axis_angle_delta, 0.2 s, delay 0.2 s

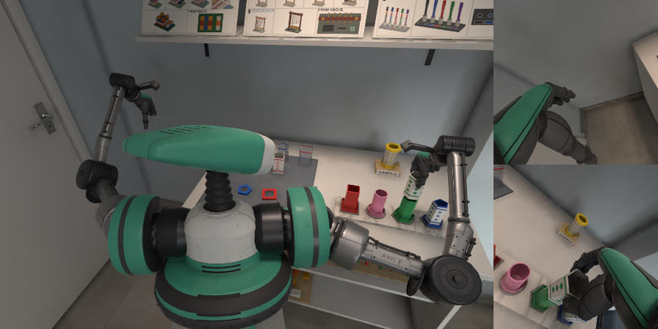R 326 -616 190, 0 -1 -100, 95 -32 0, 40, tips 15 19 124, 24 74 125, 6 74 125, -10 43 56, -22 42 50. L 669 328 286, 0 0 -100, -100 0 0, 96, tips 15 12 123, 21 -106 124, 4 -106 125, -13 -107 122, -28 -104 102. Base. Camera -359 -80 784, 81 2 -59, -2 -100 -5

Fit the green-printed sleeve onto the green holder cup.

right position: -0.1 0.0 -1.5; rotation: 0.12 0.61 0.78 0.1; gripper: 2.5; thumb: 0.1 2.1 -0.5; index: -0.1 -1.1 -0.2; middle: -0.1 -1.1 -0.3; ring: 0.0 0.0 0.0; little: 0.0 0.0 0.0
left position: 0.0 0.0 0.0
base: 0.0 0.0 0.0
